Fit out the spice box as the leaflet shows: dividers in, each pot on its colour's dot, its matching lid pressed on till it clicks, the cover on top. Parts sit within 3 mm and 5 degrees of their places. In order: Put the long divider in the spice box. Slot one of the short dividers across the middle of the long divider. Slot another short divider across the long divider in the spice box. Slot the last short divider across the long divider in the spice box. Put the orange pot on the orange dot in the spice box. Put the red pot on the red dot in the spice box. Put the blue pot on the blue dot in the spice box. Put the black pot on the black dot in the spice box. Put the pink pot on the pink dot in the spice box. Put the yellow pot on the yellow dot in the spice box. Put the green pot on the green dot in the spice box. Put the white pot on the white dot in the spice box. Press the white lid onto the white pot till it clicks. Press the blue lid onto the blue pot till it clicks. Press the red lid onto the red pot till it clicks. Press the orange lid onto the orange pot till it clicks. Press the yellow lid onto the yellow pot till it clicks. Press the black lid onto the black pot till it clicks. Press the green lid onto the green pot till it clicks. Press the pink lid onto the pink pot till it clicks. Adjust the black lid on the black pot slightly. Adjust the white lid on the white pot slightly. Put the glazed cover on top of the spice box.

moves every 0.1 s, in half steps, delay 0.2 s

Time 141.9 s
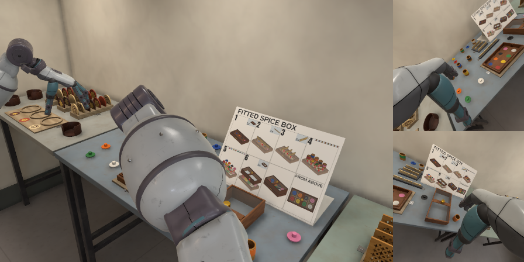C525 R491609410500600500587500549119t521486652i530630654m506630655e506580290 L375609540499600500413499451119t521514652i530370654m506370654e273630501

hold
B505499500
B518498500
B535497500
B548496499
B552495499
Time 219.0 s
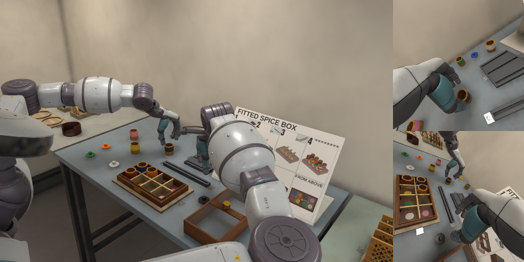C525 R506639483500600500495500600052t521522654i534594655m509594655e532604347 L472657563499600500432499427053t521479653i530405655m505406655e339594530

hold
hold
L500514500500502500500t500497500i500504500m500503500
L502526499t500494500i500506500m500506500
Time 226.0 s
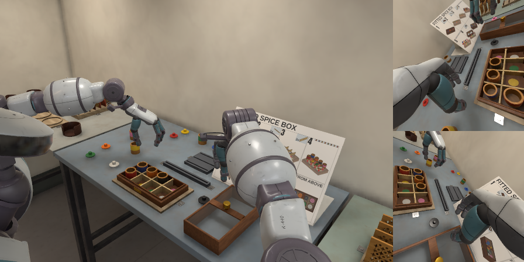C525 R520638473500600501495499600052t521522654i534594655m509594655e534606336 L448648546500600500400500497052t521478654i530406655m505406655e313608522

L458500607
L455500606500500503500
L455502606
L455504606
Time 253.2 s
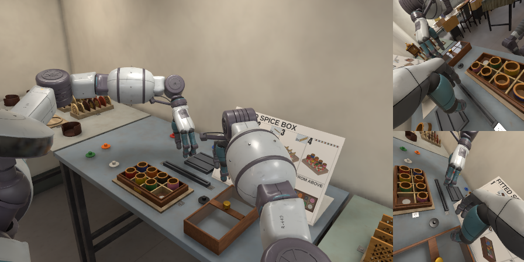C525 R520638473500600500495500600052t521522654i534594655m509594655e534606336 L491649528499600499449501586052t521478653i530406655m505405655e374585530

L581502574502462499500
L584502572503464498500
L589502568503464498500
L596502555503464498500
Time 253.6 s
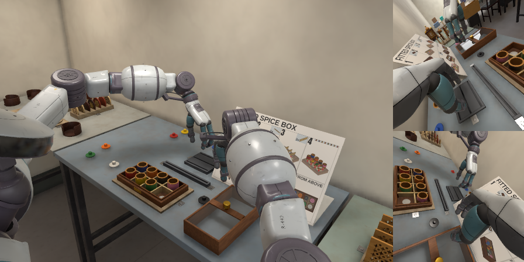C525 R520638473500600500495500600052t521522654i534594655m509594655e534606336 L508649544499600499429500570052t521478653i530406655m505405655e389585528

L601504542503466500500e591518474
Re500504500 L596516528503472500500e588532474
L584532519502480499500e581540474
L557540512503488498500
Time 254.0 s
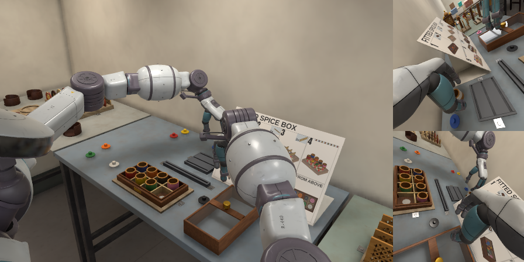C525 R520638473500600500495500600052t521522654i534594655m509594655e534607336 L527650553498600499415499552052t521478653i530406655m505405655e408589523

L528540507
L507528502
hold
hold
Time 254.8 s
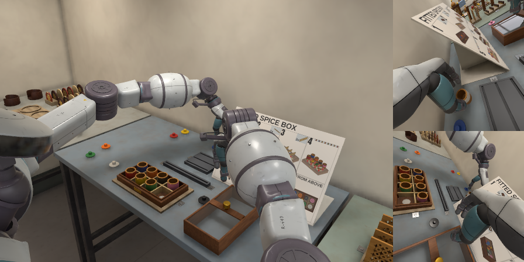C525 R520638473500600501495499600052t521522654i534594655m509594655e534607336 L535658554499600500412499548052t521478653i530406655m505406655e415594521

L500526500t500495500i500505500m500505500
L500514500t500496500i500505500m500505500
Lt500496500i500505500m500505500
Lt500496500i500505500m500505500
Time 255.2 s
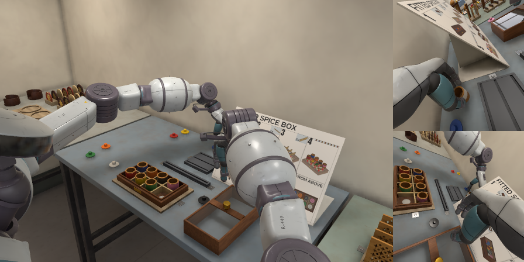C525 R520638473500600501495499600052t521522654i534594655m509594655e534607336 L535663554499600500412499548038t522470653i530412655m506412655e415597521

Lt500501500i500505500m500500499
Lt500497499i500501499m500501499
Lt500493498i500502499m500502499
Lt501491498i500502499
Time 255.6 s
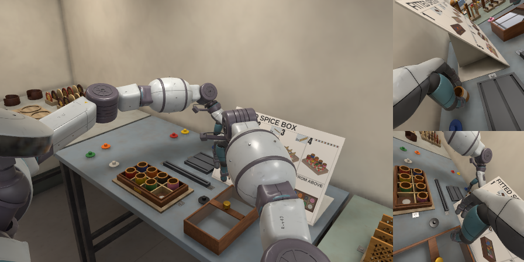C525 R520638473500600501495499600052t521522654i534594655m509594655e534607336 L535663554499600500412499548036t521471654i530416655m506413654e415597521

Lt500493499
L500498500i500504499m500504499
L500484500
L497464500
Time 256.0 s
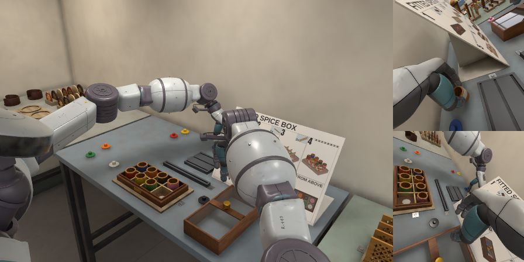C525 R520638473500600501495499600052t521522654i534594655m509594655e534607336 L535663554499600500412499548034t522469653i530415654m506413654e415597521

L487436500500504500500
L473420500500510500500
L444420502500518500500t500492498
L416438501500526500500i500504499
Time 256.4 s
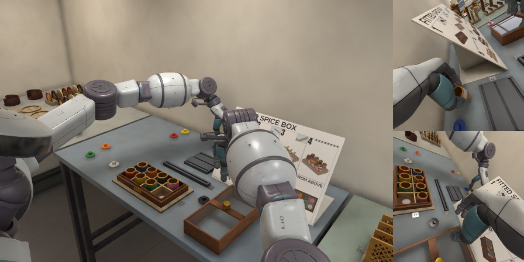C525 R520638473500600501495499600052t521522654i534594655m509594655e534607336 L533652554500600500414500550034t522469653i530416654m506414654e413591521

L395464494498532501500t501491498i500505499
L390486483498534501500t501491498m500504499
L394498459498534501500
L405500436498534501500
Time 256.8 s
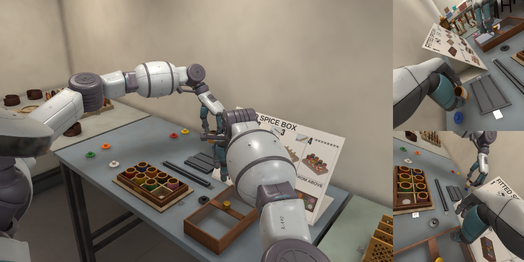C525 R520638473500600501495499600052t521522654i534594655m509594655e534607336 L514643553500600501425499567034t522469653i530416654m506414654e396588527

L416500415498536501500
L425500406497536502500
L433502400497536502500
L439502398497536502500
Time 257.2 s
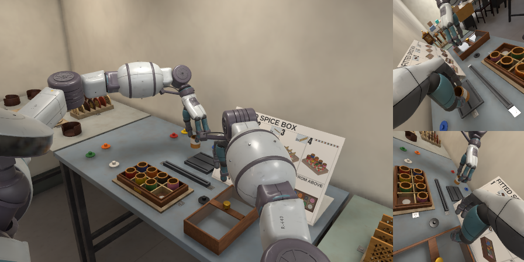C525 R520638473500600501495499600052t521522654i534594655m509594655e534607336 L496643538501600501443499582034t522469653i530416654m506414654e378587530

L445502394497534502500
L448500391496534501500
L450500390497536500500
L451502392498536501500
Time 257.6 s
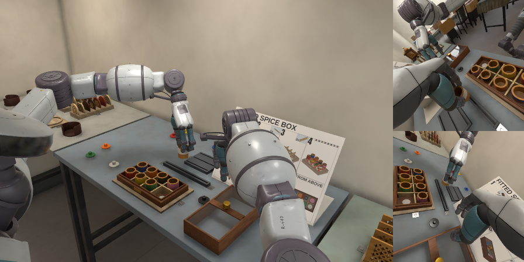C525 R520638473500600501495499600052t521522654i534594655m509594655e534607336 L484643517501600500465500594034t522469653i530416654m506414654e369587531

L451504392498534501500
L451506392497532502500
L453510398497526502500
L459512408497520502500
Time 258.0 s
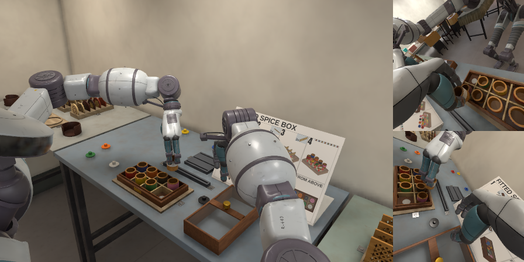C525 R520638473500600501495499600052t521522654i534594655m509594655e534607336 L474643495501600500488500599034t522469653i530416654m506414654e365587531

L470518430
L481520454497504500500
L490516480
L498506494t500492499
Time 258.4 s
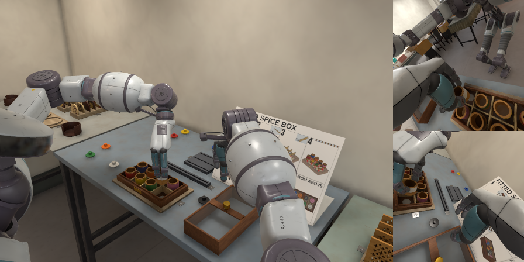C525 R520638473500600501495499600052t521522654i534594655m509594655e534607336 L468646481500600500497500600034t522469653i530416654m506414654e363587531

Lt499494499i499503500
hold
L499502498
L499514498e501510502
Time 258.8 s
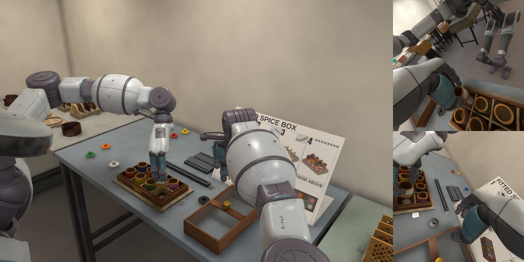C525 R520638473500600501495499600052t521522654i534594655m509594655e534607336 L467647480501600499497501600034t521469653i530415655m506414654e362587531

L500528500e500514503
L500546500500502497500e498522504
L500556500501502494500
L500550500
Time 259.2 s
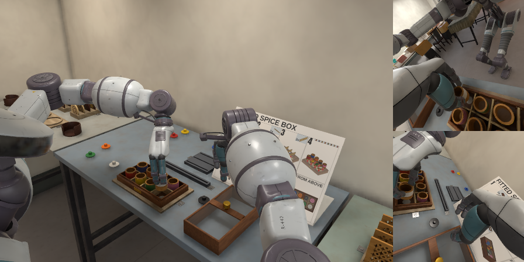C525 R520638473500600501495499600052t521522654i534594655m509594655e534607336 L467652480501600499497501600034t521469653i529415655m506414654e363590532

L498534501
L500520500502498499500t500492499i500504499
L500512500
L500506500
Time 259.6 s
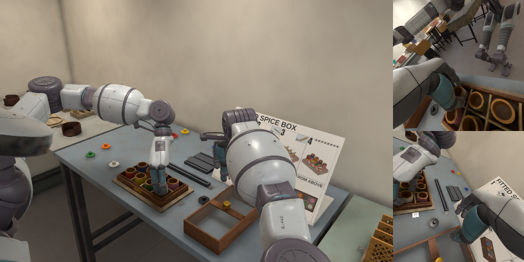C525 R520638473500600501495499600052t521522654i534594655m509594655e534607336 L467660480503600499497501600034t521469653i529415655m506414654e362593532

hold
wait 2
Lt500496499i500502499m500502499
L500500500500498500500t500500499i500501500m500501500
Lt500501500i500499500m500499500
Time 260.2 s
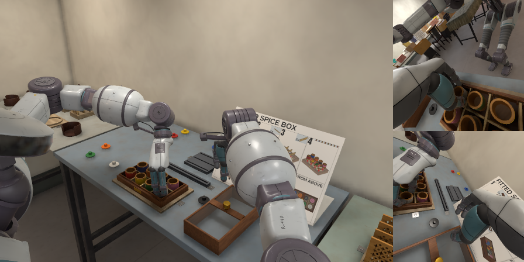C525 R520638473500600501495499600052t521522654i534594655m509594655e534607336 L467661480503600500497500600034t521469654i529416655m506414654e362593532

hold
Lt500501500i500498500m500498500
hold
Lt500505500i500495500m500495500
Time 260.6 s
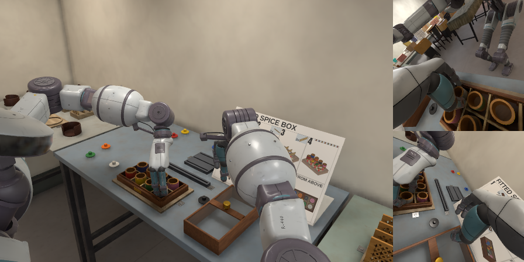C525 R520638473500600501495499600052t521522654i534594655m509594655e534607336 L467661480503600500496500600037t521471654i530415655m506413655e362593532

L500498500t500508500i500492500m500492500
L500492500t500506500m500494500
L500482500499502498500m500498500
L500470500
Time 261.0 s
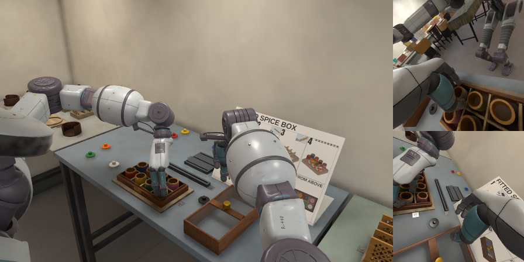C525 R520638473500600501495499600052t521522654i534594655m509594655e534607336 L467661480503600500496500600049t521476653i530408655m506406655e362593532

L500462500
L500470500
hold
L500498500
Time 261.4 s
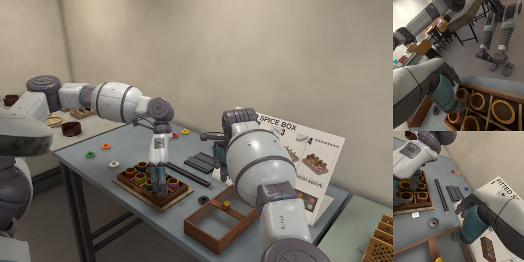C525 R520638473500600501495499600052t521522654i534594655m509594655e534607336 L467654480504600499497501600052t521478653i530406655m506406655e361591532

hold
Lt500498500i500501500m500501500
L492500509t500494500i500505500m500505500
L478500521500498500500t500491500i500508500m500508500
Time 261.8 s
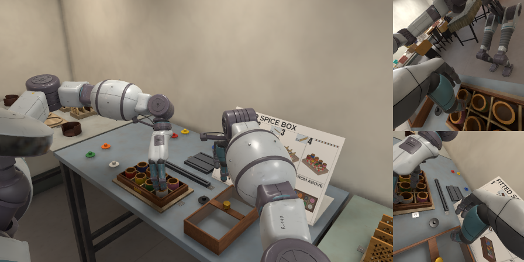C525 R520638473500600501495499600052t521522654i534594655m509594655e534607336 L467654480504600499497501600052t521478653i530406655m506406655e361591532

L461502542500490500500t500489500i500510500m500510500
L446500555501482502500t500498500i500503500m500501500
L436500565500472503500t501497499i500503499m500502499
L436500565498464501500t500499500i500502500m500503500
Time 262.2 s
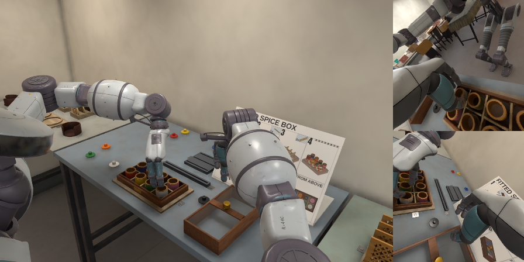C525 R520638473500600501495499600052t521522654i534594655m509594655e534607336 L462654486504600500492501600033t521468653i530415655m506415655e351593532

L438502567498460501500t500497500i500504500m500505500
L438500567500460503500t500497500m500504500
L438500567501460502500t500499500i500501500m500501500
L438500564501460502500t500495499i500503499m500501499
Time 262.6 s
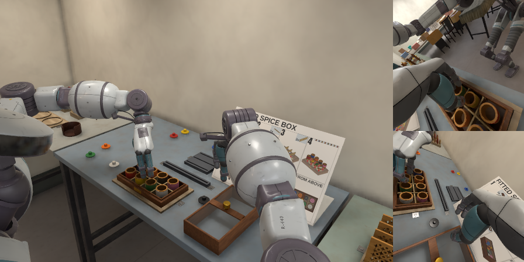C525 R520638473500600501495499600052t521522654i534594655m509594655e534607336 L449654499503600500468501595028t521466653i530418654m506417654e330600528

L438500564500460503500t500499500i500501500m500501500
L438500567500462503500t500499500
L438502567500462503500t500497499i500502500m500502500
L438502567500460503500t500501500i500501500m500501500
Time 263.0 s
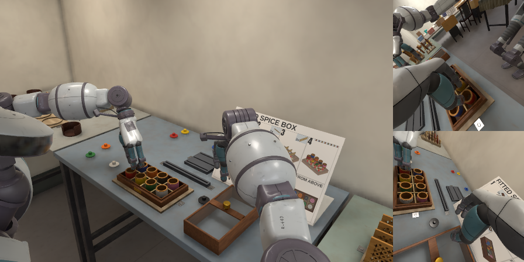C525 R520638473500600501495499600052t521522654i534594655m509594655e534607336 L437654512501600500443501582024t522463653i529420654m506419654e312608522

L439504566501460502500t500498500e435538464
L439510566501460502500t500502501i500499500m500499500e438534461
L438518564501464502500e447532462
L442524563500470500500e455526466
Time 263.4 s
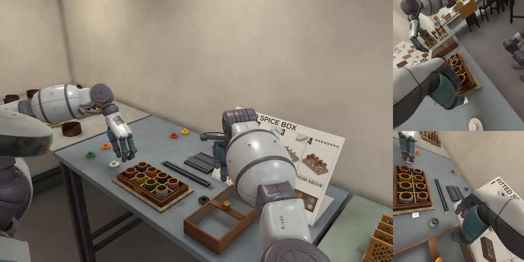C525 R520638473500600501495499600052t521522654i534594655m509594655e534607336 L424654526500600500422500563022t521463653i529421654m506420654e299617514

L459532546500482500500e469520476
L476536525501492502500e482510486
L493524508
L498512501
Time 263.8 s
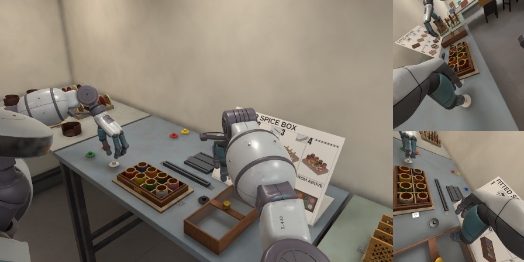C525 R520638473500600501495499600052t521522654i534594655m509594655e534607336 L414660537500600500412500548024t521464653i529420654m506419654e292621509

hold
L500500500500500500500
Lt500499500
L500512500t500495500i500503500m500504500
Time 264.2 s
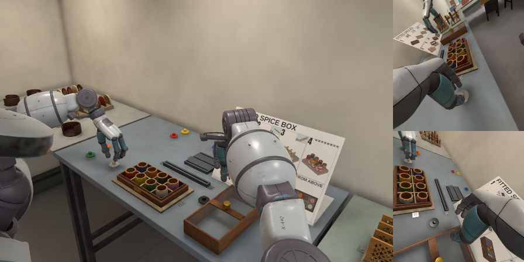C525 R520638473500600501495499600052t521522654i534594655m509594655e534607336 L413662537499600500412499548024t521464653i529420654m506419654e291621509

L500524500
L500530500t500495500i500504500m500504500
L500528500t500496500i500504500m500505500
L500518500t500496500i500504500
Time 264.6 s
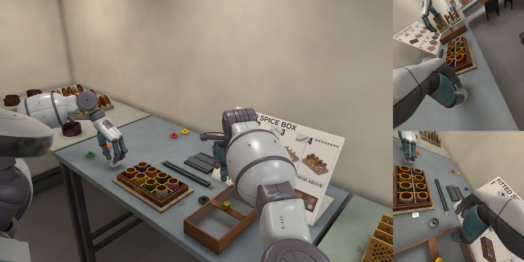C525 R520638473500600501495499600052t521522654i534594655m509594655e534607336 L413666537499600500412499548016t522459653i529423654m506423654e291621508

Lt500496500i500504500m500505500
Lt500496500i500504500m500505500
Lt500496500i500504500m500505500
Lt499501500i500504500m500499500
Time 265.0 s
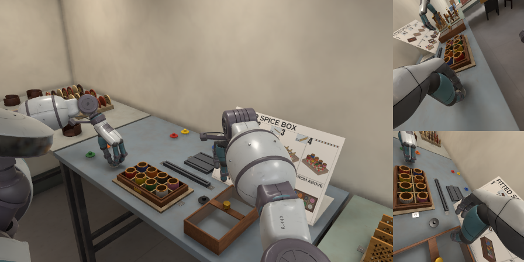C525 R520638473500600501495499600052t521522654i534594655m509594655e534607336 L413668537499600500412499548007t522455653i529428654m506428655e291622508

Li500504500
Li500505500
Lt500494498i500501499m500503499
Lt501490498i500501499m500505499
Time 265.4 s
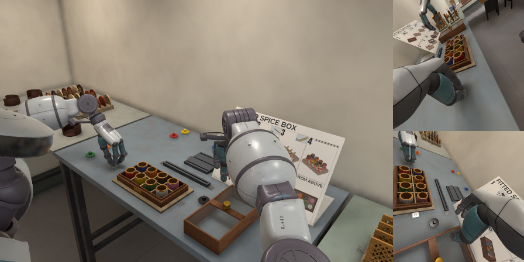C525 R520638473500600501495499600052t521522654i534594655m509594655e534607336 L413668537499600500412499548007t521457654i529432655m505427655e291622508

Lt501490498
Lt501491498i500503499
Lt500491497i500504498m501505498
hold
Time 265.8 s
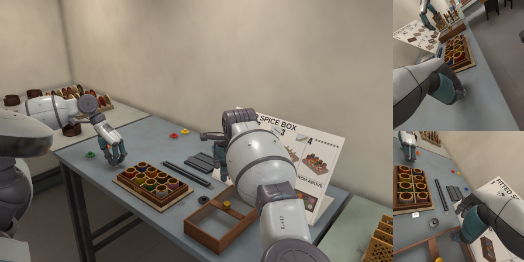C525 R520638473500600501495499600052t521522654i534594655m509594655e534607336 L413668537499600500412499548002t522452653i530432654m505428655e291622508

Lt500491497i500504499m501506498
Lm501507497
hold
L500488500
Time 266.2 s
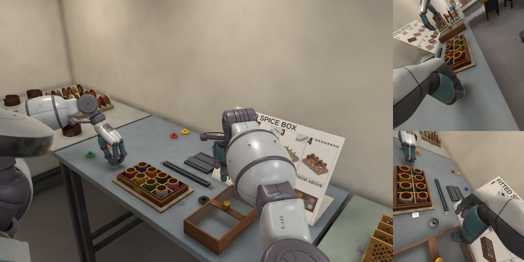C525 R520638473500600501495499600052t521522654i534594655m509594655e534607336 L413668537499600500412499548001t523452653i530433654m506428655e291622508

L500472497
L507448492
L515430484
L532424469
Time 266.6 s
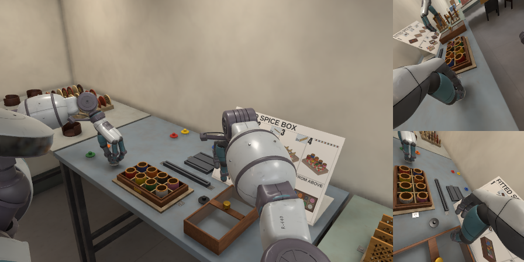C525 R520638473500600501495499600052t521522654i534594655m509594655e534607336 L413663537499600500412499548001t523452653i530434654m506428655e291622509

L549430448
L562446433t499490497
L569462426
L574480422t499489496i500504498m500508496
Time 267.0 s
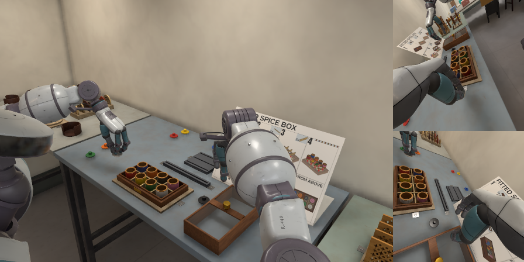C525 R520638473500600500495500600052t521522654i534594655m509594655e534607336 L422649528499600501412499548001t523452653i530434654m506428655e297618513

L574490419t500487496i500505498
L576496418
L576498418t499488496m501508497
L576500418i499503499
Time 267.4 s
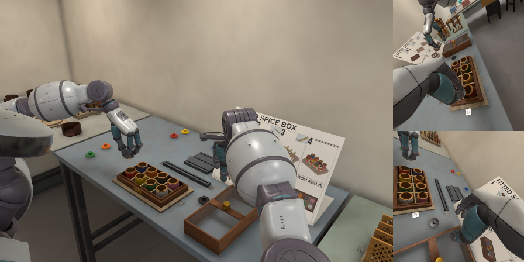C525 R520638473500600500495500600052t521522654i534594655m509594655e534607336 L437646511498600501412498548000t523451653i530435653m505428655e307612519

L574500419
Re500502500 L576502421e573464528
Re500492500 L576504421
L572508423
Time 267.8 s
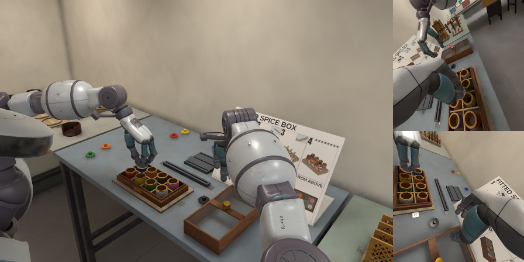C525 R520638473500600500495500600052t521522654i534594655m509594655e534607336 L452646495498600501412498548000t523451653i530435653m505428655e321603525

L566508431m501510496
L549512448
L532516466
L515512484
